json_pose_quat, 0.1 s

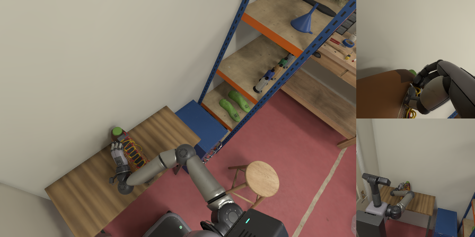R 609 -64 169, 66 -64 -40, 59 11 80, 5, tips 14 27 91, 15 52 92, 5 36 62, -8 34 55. Base. Camera 251 88 1043, 27 -46 -84, -68 -71 17
{"arm": {"position": [0.609, -0.064, 0.169], "rotation": [0.544, 0.664, 0.507, 0.079], "gripper": 0.005, "thumb": [0.014, 0.027, 0.091], "index": [0.015, 0.052, 0.092], "middle": [0.005, 0.036, 0.062], "ring": [-0.008, 0.034, 0.055]}, "base": [0.000, 0.000, 0.000]}

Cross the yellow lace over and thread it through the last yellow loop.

{"arm": {"rotation": [0.544, 0.663, 0.508, 0.080], "gripper": 0.000, "thumb": [0.014, 0.031, 0.091], "index": [0.015, 0.047, 0.092]}}
